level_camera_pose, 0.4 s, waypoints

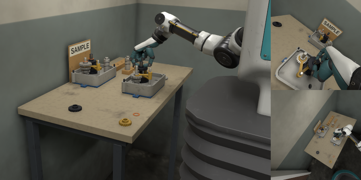R 39 369 1227, -4 99 -11, -95 0 31, 8, tips 18 31 107, 18 62 109, 6 45 63, -10 43 56, -22 42 51. Base. Camera 1261, 1 36 93, 100 -4 0
R510592557496599489405500531008t500500500i500500500m500500500r500500500l500500500 B500500500

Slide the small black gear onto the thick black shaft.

R510598557496599489405499531000t501519489i503480488l501499501
